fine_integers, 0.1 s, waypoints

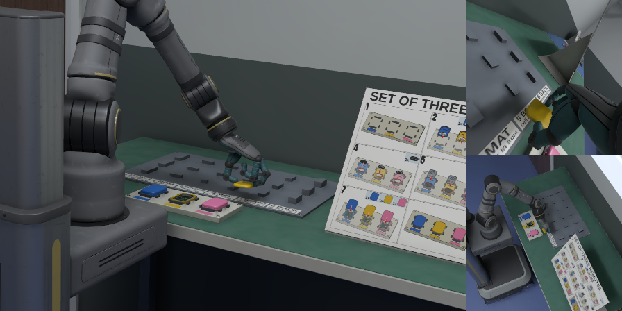R 405 -140 35, 1 0 -100, 12 -99 0, 21, tips 14 16 91, 14 61 91, 5 38 53. Base. Camera -993 -824 503, 86 44 -25, 47 -88 6
40502,-14019,3520,31326,1960,149,2107,1365,1573,9082,1388,6124,9128,535,3756,5307,0,0,0

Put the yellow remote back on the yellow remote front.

33818,-6030,3319,31409,308,18,572,1324,1869,8923,1383,5665,9007,535,3758,5298,1,-1,1
